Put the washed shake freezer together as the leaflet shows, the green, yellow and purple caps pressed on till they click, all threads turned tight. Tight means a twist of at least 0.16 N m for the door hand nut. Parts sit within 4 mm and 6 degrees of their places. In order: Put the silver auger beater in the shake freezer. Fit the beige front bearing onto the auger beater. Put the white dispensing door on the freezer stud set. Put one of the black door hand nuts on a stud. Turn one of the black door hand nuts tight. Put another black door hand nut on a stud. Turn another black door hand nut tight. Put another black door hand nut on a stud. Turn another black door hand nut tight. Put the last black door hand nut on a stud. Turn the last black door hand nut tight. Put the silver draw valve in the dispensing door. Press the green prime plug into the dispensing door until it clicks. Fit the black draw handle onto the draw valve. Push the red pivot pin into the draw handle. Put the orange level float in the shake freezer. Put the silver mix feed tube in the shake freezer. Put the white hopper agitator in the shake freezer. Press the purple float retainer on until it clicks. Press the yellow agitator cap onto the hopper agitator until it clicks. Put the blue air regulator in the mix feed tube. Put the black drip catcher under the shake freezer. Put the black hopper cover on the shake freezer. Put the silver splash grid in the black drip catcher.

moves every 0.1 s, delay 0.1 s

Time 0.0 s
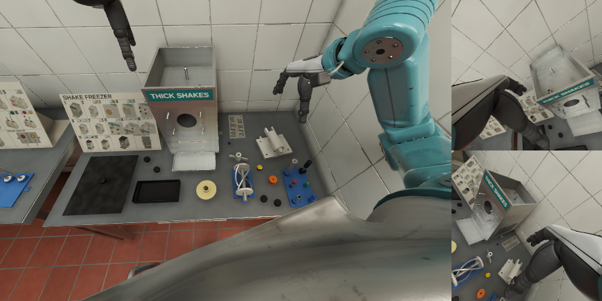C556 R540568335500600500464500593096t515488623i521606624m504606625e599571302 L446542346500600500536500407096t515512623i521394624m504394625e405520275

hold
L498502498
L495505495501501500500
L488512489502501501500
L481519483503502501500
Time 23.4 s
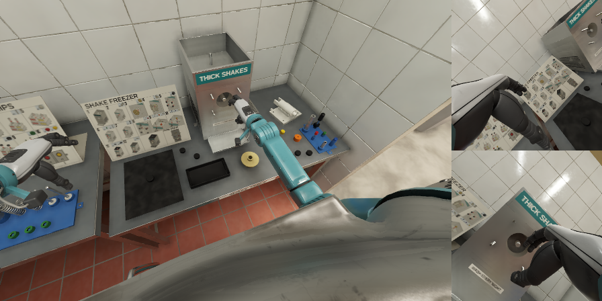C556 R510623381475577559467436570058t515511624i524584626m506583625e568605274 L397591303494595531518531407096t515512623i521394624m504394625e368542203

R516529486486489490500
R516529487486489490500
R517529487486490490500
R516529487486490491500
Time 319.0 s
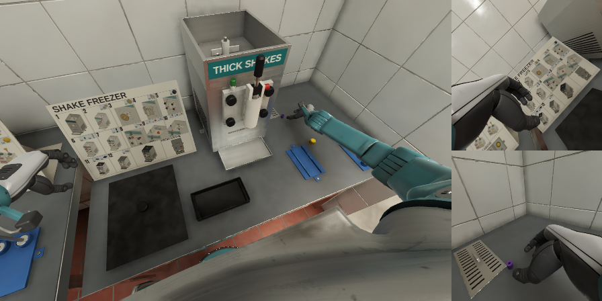C556 R579640401453571553575500566028t515517624i515576626m506544574e598582292 L401591294494595530518531407036t516479624i524428625m506428625e371548194

hold
R499501501
hold
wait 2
R498502503t500504500i500496500
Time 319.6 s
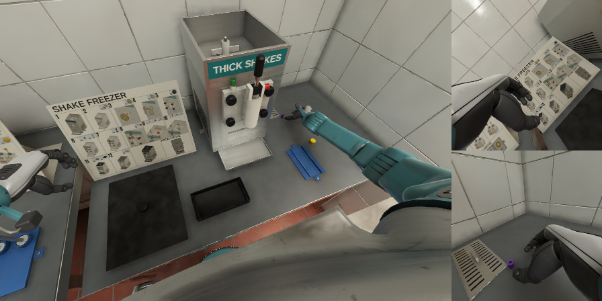C556 R578641402454571554576500565028t515517624i515576626m506544574e596583293 L401591294494595531518531407036t516479624i524428625m506428625e371547194

R496505505t500505500i500495500
R493510509i500495500
R492514511t500504500i500496500
R491514511t500502500
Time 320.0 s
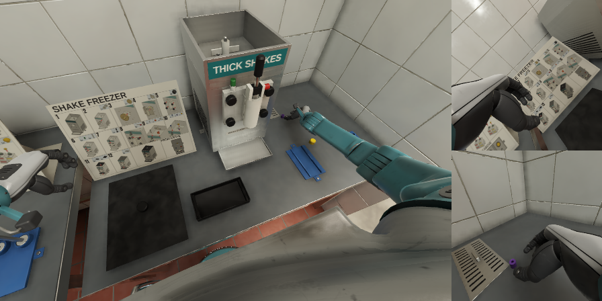C556 R576644405454571554576500565021t515522624i515572626m506544574e589584297 L401591294494595531518531407036t516479624i524428625m506428625e371547194

R492512510500500500500t500507499i500492498m500500498
R494509508t499500500i500498500m500500499
R495507505t500505499i500494499m500500499
R497504502t500498501i500503501m500500501
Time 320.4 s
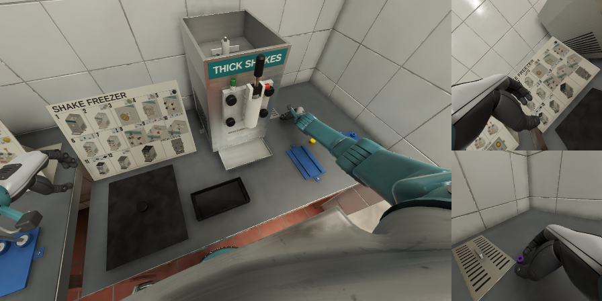C556 R573649408454571553576500565015t515525624i516567625m506543573e581584302 L401591294494595531518531407036t516479624i524428625m506428625e371547194

R499501501
hold
hold
hold
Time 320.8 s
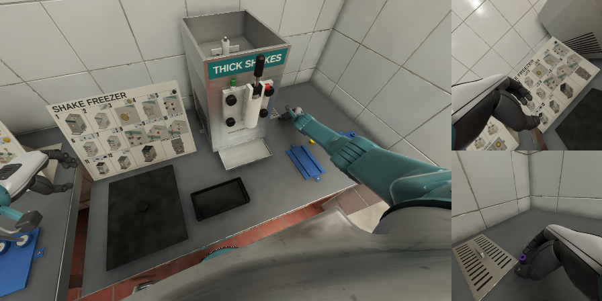C556 R572650409454571554576500565017t515524625i516569626m506543574e580584302 L401591294494595531518531407036t516479624i524428625m506428625e371547194

hold
hold
R500501499
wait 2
R500500500
hold
Rt500507500i500495500
hold
Rt500507500i500494500
